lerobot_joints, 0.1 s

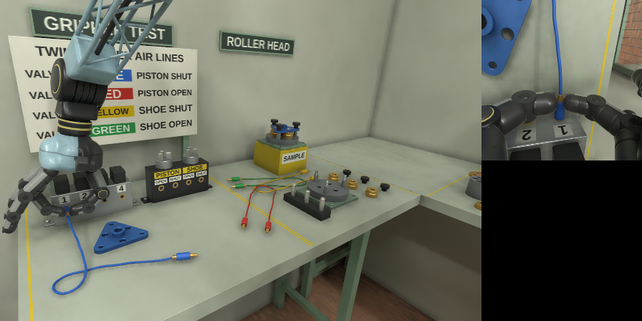R joints 1 81 -10 47 27 51 -79, 968 -27 41, 8 20 -98, 50 84 21, 5, tips 0 -17 158, 30 94 176, 0 12 161, -30 94 176. Torso joints 741. Camera 417 326 369, 37 -87 -33, -91 -41 5
{"j1.pos": 1.5, "j2.pos": 80.8, "j3.pos": -9.5, "j4.pos": 47.3, "j5.pos": 27.2, "j6.pos": 51.1, "j7.pos": -79.3, "grip.pos": 3, "thumb_x.pos": 0.0, "thumb_y.pos": -16.9, "thumb_z.pos": 158.3, "index_x.pos": 30.3, "index_y.pos": 93.7, "index_z.pos": 176.1, "middle_x.pos": 0.0, "middle_y.pos": 11.5, "middle_z.pos": 161.0, "ring_x.pos": -30.3, "ring_y.pos": 93.6, "ring_z.pos": 176.1, "t1.pos": 741.2}

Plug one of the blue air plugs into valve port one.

{"j1.pos": 1.5, "j2.pos": 80.9, "j3.pos": -9.5, "j4.pos": 47.1, "j5.pos": 27.2, "j6.pos": 51.2, "j7.pos": -79.2, "grip.pos": 5, "thumb_x.pos": 0.0, "thumb_y.pos": -18.8, "thumb_z.pos": 158.2, "index_x.pos": 30.3, "index_y.pos": 94.4, "index_z.pos": 176.4, "middle_x.pos": 0.0, "middle_y.pos": 12.4, "middle_z.pos": 160.8, "ring_x.pos": -30.3, "ring_y.pos": 94.4, "ring_z.pos": 176.4, "t1.pos": 741.1}
